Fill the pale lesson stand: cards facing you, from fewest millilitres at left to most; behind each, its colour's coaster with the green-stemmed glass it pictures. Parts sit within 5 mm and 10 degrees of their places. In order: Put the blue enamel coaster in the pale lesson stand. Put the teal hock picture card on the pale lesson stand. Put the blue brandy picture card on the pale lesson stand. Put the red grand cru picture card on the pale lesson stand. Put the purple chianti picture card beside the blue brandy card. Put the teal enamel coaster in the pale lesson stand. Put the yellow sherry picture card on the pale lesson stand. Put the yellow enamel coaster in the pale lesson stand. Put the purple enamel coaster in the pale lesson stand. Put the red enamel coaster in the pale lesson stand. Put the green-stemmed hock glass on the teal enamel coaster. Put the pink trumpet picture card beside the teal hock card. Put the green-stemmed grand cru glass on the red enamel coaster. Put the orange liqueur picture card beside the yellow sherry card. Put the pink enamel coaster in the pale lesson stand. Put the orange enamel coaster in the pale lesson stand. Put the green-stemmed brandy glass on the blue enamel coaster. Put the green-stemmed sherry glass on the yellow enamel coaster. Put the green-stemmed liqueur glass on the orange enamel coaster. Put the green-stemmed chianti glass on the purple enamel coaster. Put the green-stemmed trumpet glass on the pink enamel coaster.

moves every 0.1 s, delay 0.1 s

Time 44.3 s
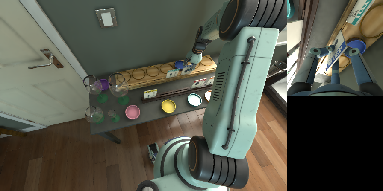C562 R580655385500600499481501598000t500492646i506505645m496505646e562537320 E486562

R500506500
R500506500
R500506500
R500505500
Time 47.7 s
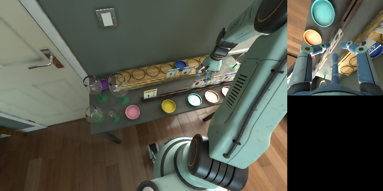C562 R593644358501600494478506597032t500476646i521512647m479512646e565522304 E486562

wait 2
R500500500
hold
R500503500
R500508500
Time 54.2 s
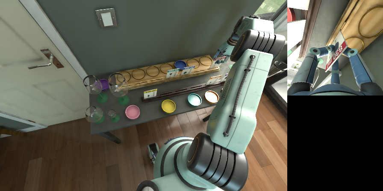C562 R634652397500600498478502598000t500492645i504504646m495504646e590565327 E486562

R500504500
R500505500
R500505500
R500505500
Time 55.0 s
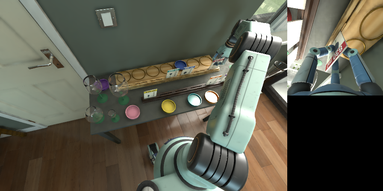C562 R634656397500600498478502597000t500492645i504504646m495504646e591567327 E486562

R500506500
R500506500
R500504500
hold
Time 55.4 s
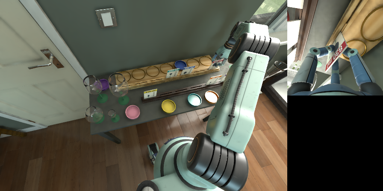C562 R634659397500600498478502597000t500492645i504504646m495504646e591569328 E486562

hold
Rt500525484i470481472m529482473
Rt500509496i488493493m511493493
R500499500t500499500i501500500m499500500
Rt500497500i502502500m498502500
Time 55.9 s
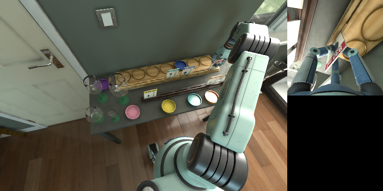C562 R634659397500600498478502597000t500490646i505504647m494504646e591569328 E486562

Rt500496499i504502499m496502499
R500499500t500485499i514507500m487507500
R500494500t500485500
R500488500t500492501m490505501
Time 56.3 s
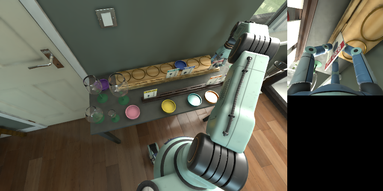C562 R634658397500600498478502597019t500479646i513509646m486509646e591569328 E486562

R500478499i505502500
R501467498
R504458494
R507455489499500500500
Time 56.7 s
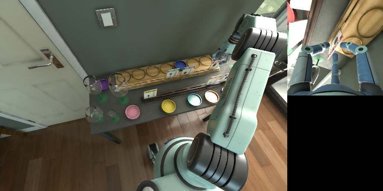C562 R634647396500600498477502597032t500475647i521512646m479512647e590564326 E486562

R510461482498500500500
R513472476498500500500
R518487469498500500500
R522500464498500499500
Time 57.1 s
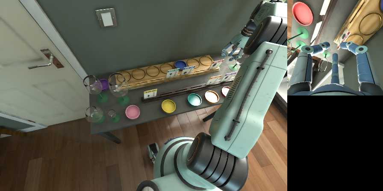C562 R639632388501600496478504597033t500475647i521512646m479512647e590552321 E486562

R522510463498501499500
R519516466
R513519478499500500500
R507519488
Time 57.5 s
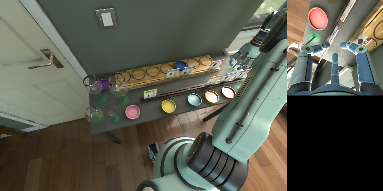C562 R647637372501600494478506597033t500475647i521512646m479512647e593545314 E486562

R502516495
R500512499
R500509500
R500506500
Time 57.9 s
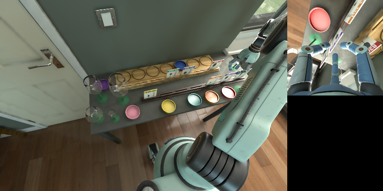C562 R648643370501600494478506597033t500475647i521512646m479512647e595546314 E486562

R500503500
hold
hold
hold
R499505500499500500500
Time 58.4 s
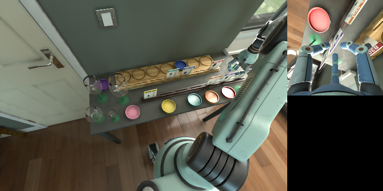C562 R648644370501600494478506597033t500475647i521512646m479512647e595547314 E486562

R499511500
R500517500
R500522500
R499523500
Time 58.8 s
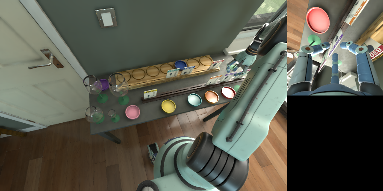C562 R648649370501600493478507597033t500475647i521512646m479512647e596549315 E486562

R500521500
R500517500
R500512500
R500509500
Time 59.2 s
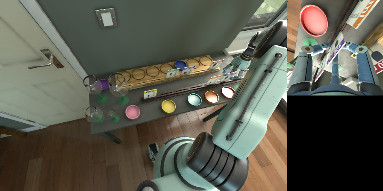C562 R648658370501600493478507597033t500475647i521512646m479512647e597554317 E486562

R500507500
hold
hold
hold
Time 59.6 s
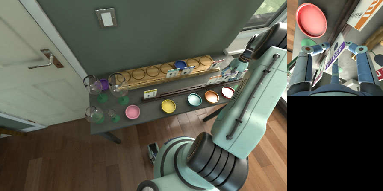C562 R648661370501600493478507597033t500475647i521512646m479512647e597555318 E486562

Rt500506500i496498500m505497500
hold
Rt500506500i496498500m505497500
Rt500506500i496498500m505497500
Rt500506500i496497500m505497500
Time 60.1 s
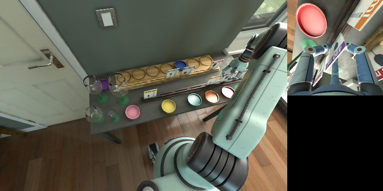C562 R648661370501600493478507597023t500481647i517510647m484510647e597555318 E486562

Rt500506500i496497500m505497500
Rt500506500i496497500m505497500
Rt500506500i495498500m505497500
Rt500506500i495498500m505497500
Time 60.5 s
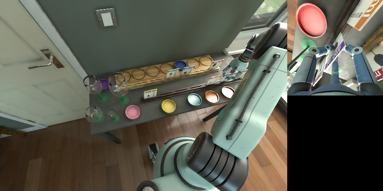C562 R648661370501600493478507597010t500489647i513507647m489507647e597555318 E486562

Rt500500499i497499500m500499499
Rt500514492i485490490m517489488
R500501500t500526481i472482475m530481472
Rt500534473i466478463m536477461
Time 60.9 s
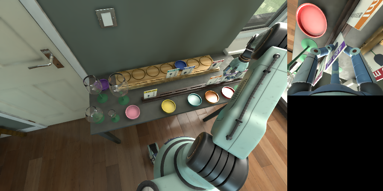C562 R648661370501600493478507597002t500491647i507506646m493506646e597555318 E486562

Ri468479466m533478464
R500496500t500532475i467479465m534478463
R500491500
R499484501
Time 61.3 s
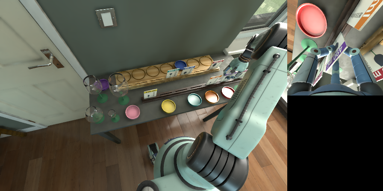C562 R648660370501600493478507597000t500493646i506505644m496505644e597555318 E486562

R498479504
R493479512
R486483524
R479487530501500500500
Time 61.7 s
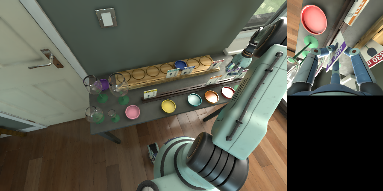C562 R647652373501600493478507597000t500493646i506505644m496505644e595552317 E486562

R473491527
R466492518502500501500
R458493506
R453492498502501500500
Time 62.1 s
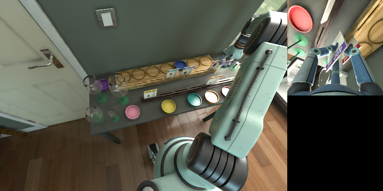C562 R635648384501600495478505597000t500493646i506505644m496505644e589552321 E486562

R450491496502501500500
R456491501502500501500
R465492510
R476498515
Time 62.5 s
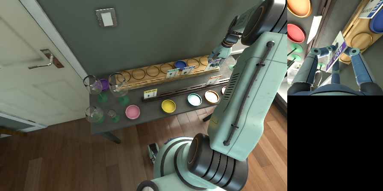C562 R615644384501600498479502598000t500493646i506505644m496505644e578540318 E486562

R484506515
R490513511501500501500
R496517506
R499516502
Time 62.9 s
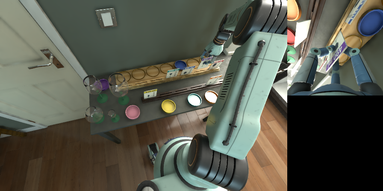C562 R607646390500600498479502598000t500493646i506505644m496505644e575543321 E486562

R500512501
R500507500
hold
R500501500
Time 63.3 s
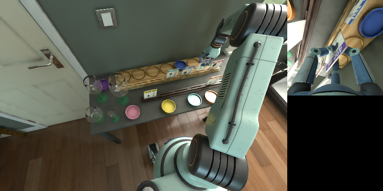C562 R607651391500600499479501598000t500493646i506505644m496505644e575546323 E486562

R500501500
hold
hold
hold
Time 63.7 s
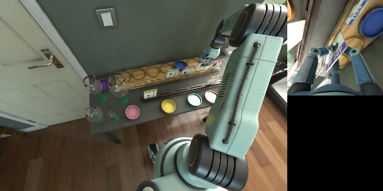C562 R607652391500600499479501598000t500493646i506505644m496505644e575546323 E486562

R500501500
R500503500
R500505500
R500506500
R500506500
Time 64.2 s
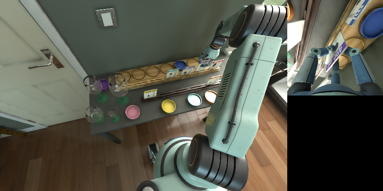C562 R607653391500600499479501598000t500493646i506505644m496505644e575546324 E486562

R500505500
R500505500
R500506500
R500506500
